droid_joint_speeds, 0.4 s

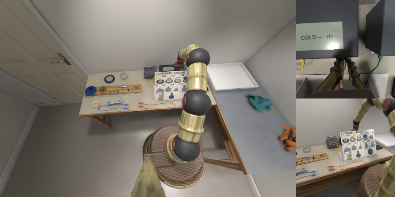R joints 14 51 18 63 0 51 -14, 735 -178 53, -3 1 -100, 0 -100 -1, 9. Torso joints 255. Base. Camera 37 183 927, 45 -4 -89, -8 -100 0

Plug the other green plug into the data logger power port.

[0.00, -0.02, 0.02, 0.04, 0.00, -0.04, 0.00, 0.95, 0.000, 0.000, 0.000, 0.000]
